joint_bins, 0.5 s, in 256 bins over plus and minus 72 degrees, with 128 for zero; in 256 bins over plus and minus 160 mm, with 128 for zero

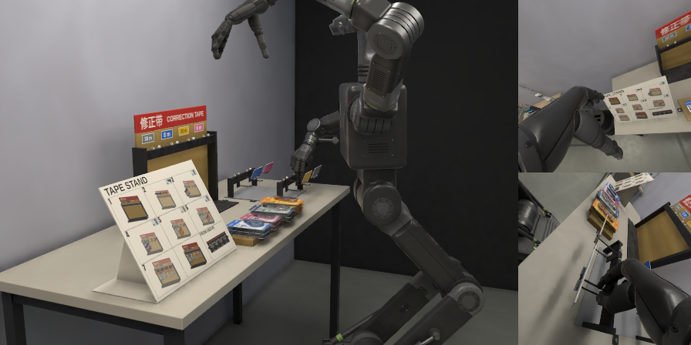R joints 94 119 -115 96 129 -59 -106, 189 -563 72, 14 -8 -99, 50 86 0, 8, tips 15 35 124, 24 57 126, 6 58 126, -10 41 66, -21 39 60. L joints 7 127 32 93 121 -83 22, 368 363 568, 0 0 -100, -100 0 0, 96, tips 15 12 123, 21 -106 124, 4 -106 125, -13 -107 122, -28 -104 102. Torso joints 288. Base. Camera 264 1736 542, 5 -98 -19, -100 -4 -1

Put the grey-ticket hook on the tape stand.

126 130 134 130 127 125 131 0 128 133 128 128 125 128 128 124 128 128 128 128 128 128 128 128 128 128 128 128 128 128 255 128 128 128 128 128 128 128 128 128 128 128 128 128 128 128 128 128 128 128
